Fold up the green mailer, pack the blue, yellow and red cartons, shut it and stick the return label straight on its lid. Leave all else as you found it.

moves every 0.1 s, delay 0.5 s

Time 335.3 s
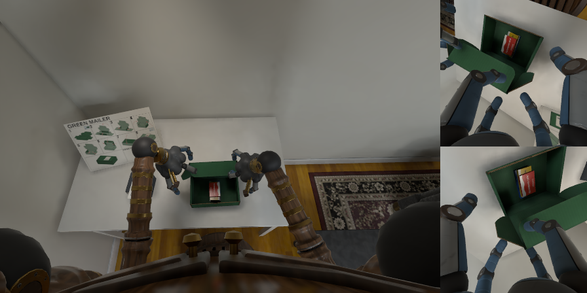C561 R527733352475593528455463581147t500392679i532511680m497558679r465500679e583673235 L465726350534593513467525409141t500608679i534500679m500448679r465500679e441676238

L500502499
L500510499
R500501499500502501500 L500518499501498500500
R497504498496510506500 L505519495503489500500
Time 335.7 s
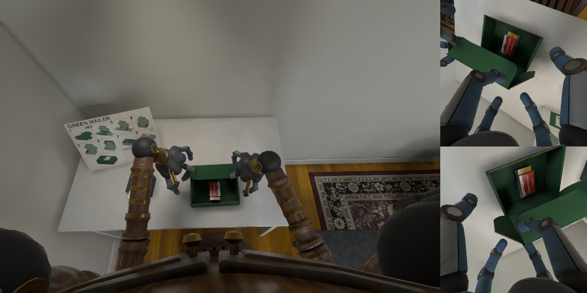C561 R527733352475593528455463581132t500392679i527496677m504544678r465500679e583673235 L465726350534593513467525409141t500608679i534500679m500448679r465500679e438676238

R493506497491517510500 L509515492504481499500
R491507496489520513500i513507504m493513501 L511511490503477495500
R489508496490520516500i521513507m488517501 L511509492501477491500e495494474
R488508496493518519500i522516507m485517501 L512509494500481486500i501500500
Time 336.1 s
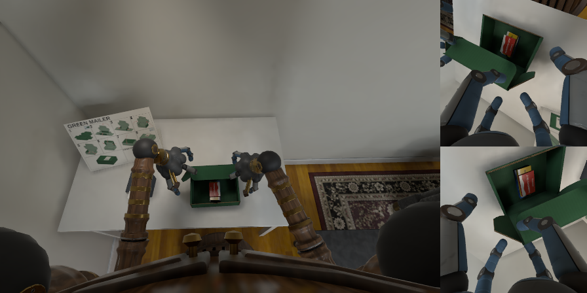C561 R527733352475592529456463582132t500392679i527495676m505543678r465500679e583673235 L465730350534593513468525408141t500608679i534500679m500448679r465500679e437676237

R488508494496513519500i523516505m497506500r501499500 L512509494500486483500r501501500
R491509489499506513500i514510502m505497500r502498500 L510509489501494486500
R495510483502500507500i501501500m508493500r503497500 L507509483503501493500m500503500r502502500
R497511480504496503500 L504510480505504498500m501505499r503503500
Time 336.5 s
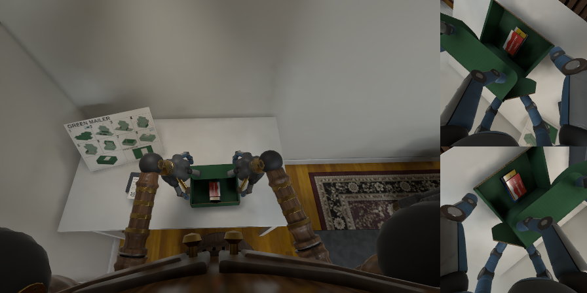C561 R523736351464590524488470595140t500392679i533499678m499552679r465501679e580673235 L469736348534590527500528404141t500608679i534500679m500448679r465499679e434674226

R499513480505494500500 L503512479505506501500m501507499r504503500
R500514481506494498500 L502513481505507502500m501507499r505503500
R500515483506494497500 L502514482506508502500r506502498
R500517484508494496500 L502516483508507504500
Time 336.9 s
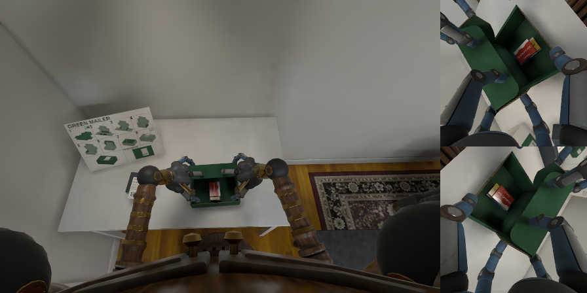C561 R519739347450582526503471596146t500392679i551510682m498557679r465501679e582672228 L473739344546583533516528405143t500608679i535500679m500446679r464499679e434672218

R500518484511494495500m501496499r502503498 L502517484510506506500
R500519485512495494500m501495499r503504497 L502518484511506507500
R500518485512496494500i497500499m501493499r504505496 L502519484512505507500
R501518486514499496500i497500499m502492499r505504497 L502519485513502507500m499496500r499496500
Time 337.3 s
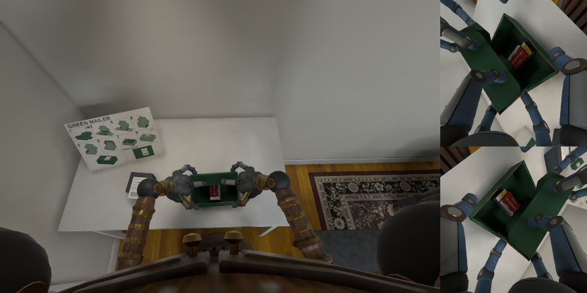C561 R519745339449581529494463593143t500392679i548507682m500554679r464499680e586669222 L474745337547581535507536407139t500608679i535500679m501450679r464502680e431669210

R501519486514502496500i497499499m502492499r506502498 L501519485514498506500m499493501r498493499
R501519485514506494500i496499499m503492499r506500500 L501519485513495508500i499498500m499491501r497491499
R499517485512508492500e473493472 L502517486511493510500r499492498
R498512488506508490500e464496477 L503510489504493511500m500501500r501497498e542493483
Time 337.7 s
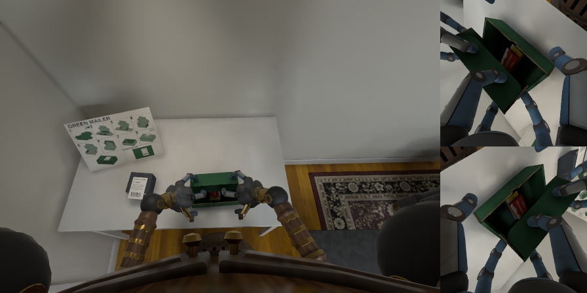C561 R520753334452579539483449584142t500392679i548507682m499553679r465501678e591665215 L474752331543579545495551414138t500608679i535501679m500451679r466503679e428665202

R498507491499507487500e458499483 L503506491497493513500i500501500m501504499r501503500e547495490
R502503494491506489500e472502495 L500503495491494510500i500501500m501505499r503510501e534499499
R507500496481504497500m499501499r495497501e497507512 L494499496482497501500r504513502e508506511
R508497496475504502500i496501499m497501499 L493496494475497494500m500506500r502506501
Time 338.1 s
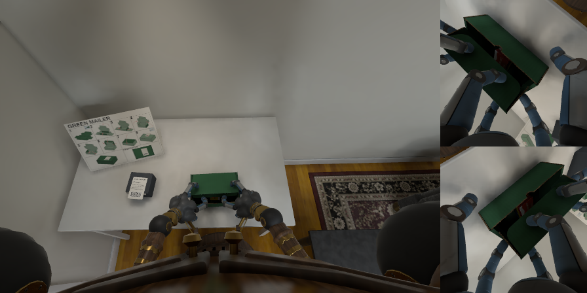C561 R521760329462573557483434573141t500392679i548503682m501552679r467502678e586661205 L474760326530573561493566425146t500608679i535500679m499443679r464494678e434661193

R504494494473507502500i497500499m494502498r495498501 L497494493473493494500m499508500r500499500
R501495493472510498500i497500499m493499498 L500495492473490498500m498510499r499495500
R500498494472509495500i497499499m495497499 L500499492472492502500m497511498
R500502495476505493500m500496501r501500500 L500504494475495503500m497508498
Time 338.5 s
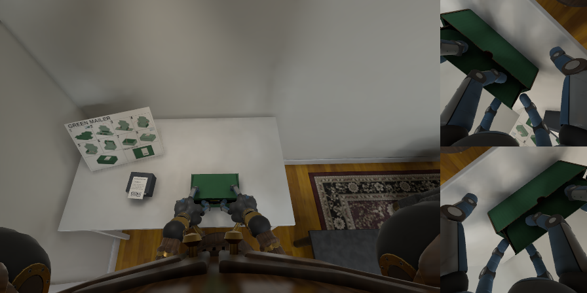C561 R522762325476583550481446582141t500392678i547502682m503552679r469502678e576662203 L473762323517583552492554416143t500608679i535500679m501445679r465502679e446661193

R500508497483502494500m504497502 L499509497481498503500m498503498
R500502498489501496500m508496502 L500502498488500503500m499496500
R500482498m510496502 L501481499m501493501
R500472499m506499501 L500472498m502493501
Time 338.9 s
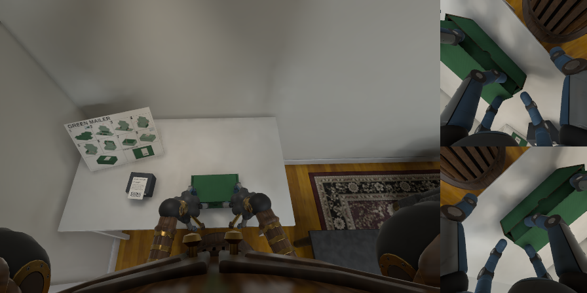C561 R523761321480596521491477597143t500392678i544501681m497554677r465500679e573666210 L472760318517596524504523403138t500608678i535500679m500450679r466501679e449665200

R500483498m499501499 L500483497m502496501
Rm495502499
R499500500m495502499
hold
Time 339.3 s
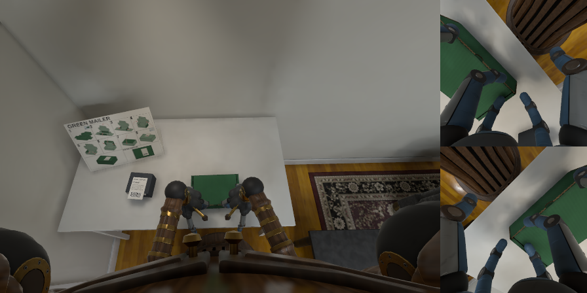C561 R524760318488599500494499600139t500392678i543500680m503550680r465500679e569672222 L472759315512599501506500400137t500608678i535500679m498452678r466500679e450671213

hold
hold
R501500500
hold
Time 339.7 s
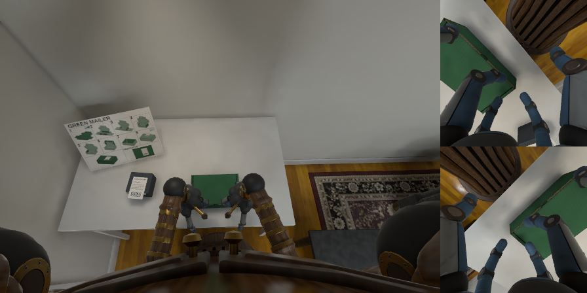C561 R524756319488599500494500600140t500392678i543500680m501551679r465500679e568672223 L472755316512599501506500400141t500608678i535500679m500448679r466500679e450670214

hold
hold
Lt500479503i503500500m500513501r497500500
Lt500456506
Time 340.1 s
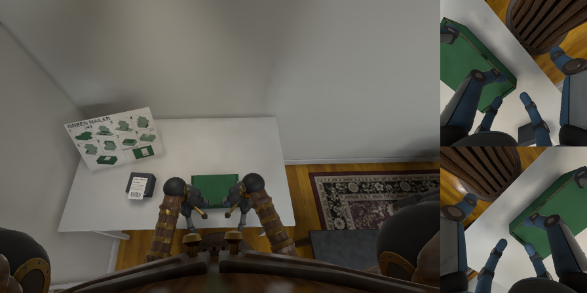C561 R524756319488599499493500600141t500392678i543500680m500552679r465500679e568672223 L472755315512599501506500400141t500608678i535500679m500448679r466500679e450670213

Lt500456504m500513500
Lt500458498
Lt500467495
hold
hold
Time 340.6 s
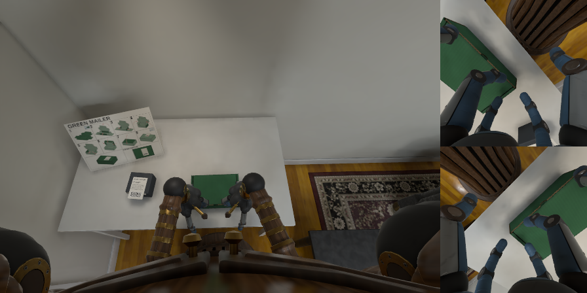C561 R524756319488599499494500600141t500392678i543500680m500552679r465500679e568672223 L472755315512599501506500400124t500597681i536500679m500453680r464500679e450670213

hold
hold
Rt500524503i490500498m500489501r502500500
Rt500544506
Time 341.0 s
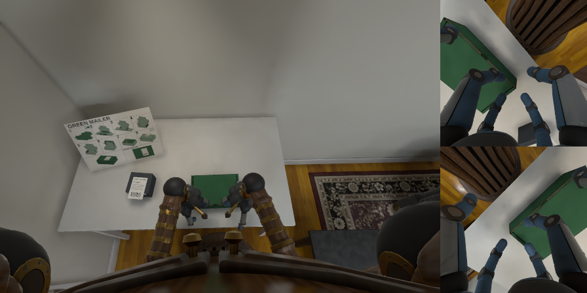C561 R524756319488599499494500600141t500392678i543500680m500552679r465500679e568672223 L472755315512599501506500400062t500543680i537500679m500462679r463500679e450670213

Rt500544504i491500499m500488501
Rt500539499m500487499
Rt500535495
Rt500527496
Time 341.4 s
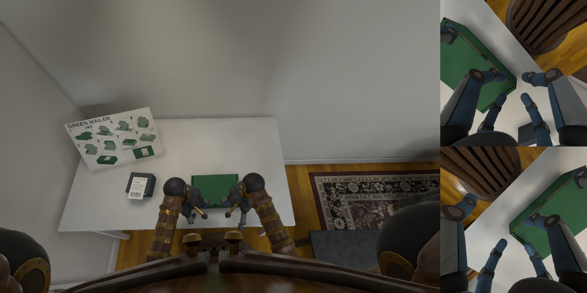C561 R524756319488599499494500600134t500397680i541500680m500550679r466500679e568672223 L472755315512599501506500400056t500537679i537500679m500462679r463500679e450670213

Rt500516497
hold
hold
R513490513501489500500 L475501498510495495500
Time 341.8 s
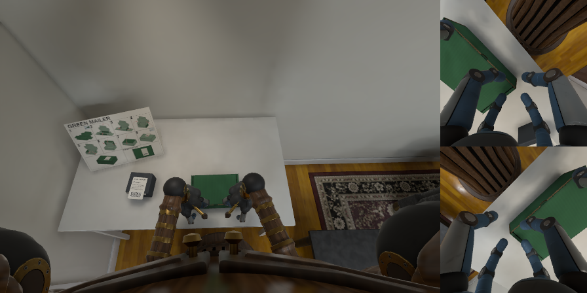C561 R524756319488599499494500600063t500452682i532500679m500535680r467500679e568672223 L472755315512599501506500400056t500537679i537500679m500462679r463500679e450670213

R526480528503479501500 L450503496521490490500
R531475534504476502500 L439503493526488489500
R530477531504476502500 L439503494526488490500
R527480529503478501500 L444503494523488491500
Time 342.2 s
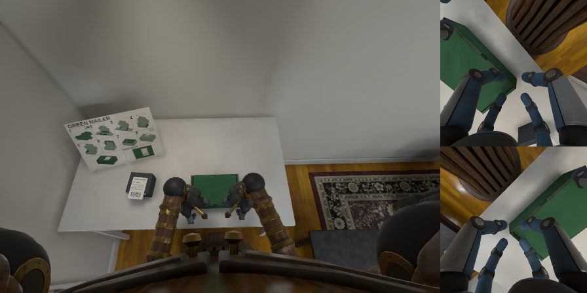C561 R524756319488599499494500600045t500468679i532500679m500532679r467500679e568672223 L472755315512599501506500400056t500537679i537500679m500462679r463500679e450670213

R524483526503481501500 L451503496521490493500
R522484524503483501500 L455503497519491493500
R520484522502484501500 L458503496518491493500e486494489
R520485521502485500500 L460503496517491494500e499499498
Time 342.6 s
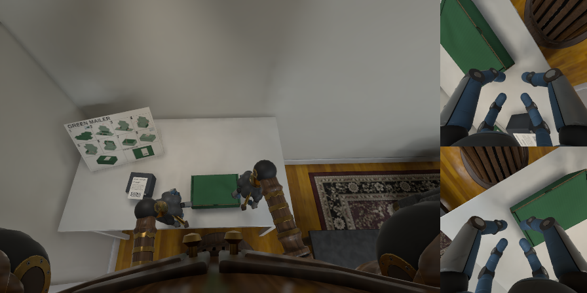C561 R536746332485599500461494592045t500468679i532500679m500532679r467500679e569674231 L450757316525590535524529407055t500537679i538500679m500463679r463500679e451661194

R518487519502486500500 L460504496516491494500e513505509
R511492512502491500500 L460503497517491494500e514510517
L460503498518491493500e508513522
R501500499 L459504497518491493500
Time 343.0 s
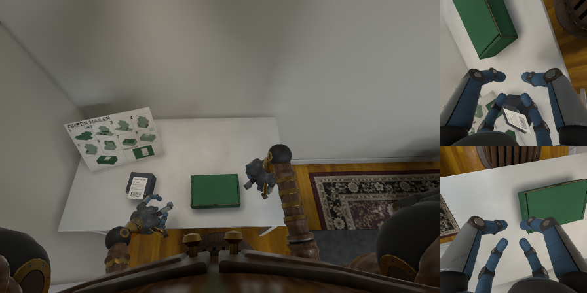C561 R546739343483599500437489577045t500468679i532500679m500532679r467500679e569675240 L430757315528573562541549423055t500537679i538500679m500463679r463500679e446657187

L455504497519491493500
L452504497520490492500
L466502499515493494500
L487500500506497498500
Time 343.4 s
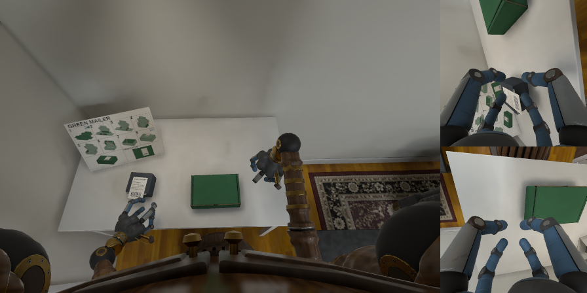C561 R551735348482598499427487567045t500468679i532500679m500532679r467500679e568676245 L413758315525553581555561443055t500537679i538500679m500463679r463500679e450661193

hold
hold
hold
hold
